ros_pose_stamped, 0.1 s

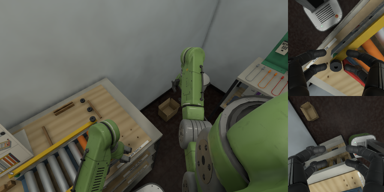R 445 -423 1029, 0 0 -100, -99 14 0, 42, tips 19 -29 131, 18 29 131, -18 29 130, -18 -29 130. L 313 1 978, 2 1 -100, 53 85 2, 41, tips 19 29 131, 18 -29 131, -18 -29 130, -18 28 130. Base. Head -26 52. Camera 100 -34 1640, 55 -27 -79, -44 -90 0
right_pose: {position: {x: 0.4452, y: -0.4227, z: 1.0289}, orientation: {x: -0.655, y: 0.756, z: -0.002, w: 0.001}}
right_gripper: {position: 0.0418}
right_thumb: {thumb_x: 0.0186, thumb_y: -0.0288, thumb_z: 0.1308}
right_index: {index_x: 0.0184, index_y: 0.0290, index_z: 0.1308}
right_middle: {middle_x: -0.0184, middle_y: 0.0290, middle_z: 0.1304}
right_ring: {ring_x: -0.0184, ring_y: -0.0288, ring_z: 0.1302}
left_pose: {position: {x: 0.3130, y: 0.0006, z: 0.9782}, orientation: {x: 0.274, y: 0.962, z: 0.006, w: 0.010}}
left_gripper: {position: 0.0415}
left_thumb: {thumb_x: 0.0188, thumb_y: 0.0288, thumb_z: 0.1307}
left_index: {index_x: 0.0184, index_y: -0.0286, index_z: 0.1308}
left_middle: {middle_x: -0.0184, middle_y: -0.0286, middle_z: 0.1300}
left_ring: {ring_x: -0.0184, ring_y: 0.0285, ring_z: 0.1298}
base: {forward: 0.0000, left: 0.0000, turn_left: 0.000}
head: {pan: -0.454, tilt: 0.907}

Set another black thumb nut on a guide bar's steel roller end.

right_pose: {position: {x: 0.4453, y: -0.4226, z: 1.0288}, orientation: {x: -0.655, y: 0.756, z: -0.002, w: 0.001}}
right_gripper: {position: 0.0417}
right_index: {index_x: 0.0184, index_y: 0.0291, index_z: 0.1307}
right_middle: {middle_x: -0.0184, middle_y: 0.0297, middle_z: 0.1299}
right_ring: {ring_x: -0.0184, ring_y: -0.0292, ring_z: 0.1296}
left_pose: {position: {x: 0.3198, y: 0.0069, z: 1.0008}, orientation: {x: 0.261, y: 0.965, z: 0.007, w: 0.009}}
left_thumb: {thumb_x: 0.0188, thumb_y: 0.0282, thumb_z: 0.1307}
left_index: {index_x: 0.0184, index_y: -0.0283, index_z: 0.1306}
left_middle: {middle_x: -0.0184, middle_y: -0.0290, middle_z: 0.1302}
left_ring: {ring_x: -0.0184, ring_y: 0.0289, ring_z: 0.1300}
base: {forward: 0.0001, left: 0.0000, turn_left: 0.000}
head: {pan: -0.451, tilt: 0.906}
